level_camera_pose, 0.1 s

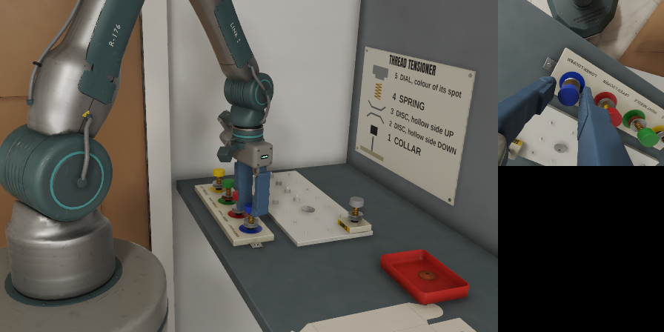R 5 454 1038, 0 100 -1, -57 1 82, 39. Base. Camera 517, 1 33 94, 100 -2 0
R501614509500600499443501582039 B500500500

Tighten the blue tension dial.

R500614508500600500410500543039
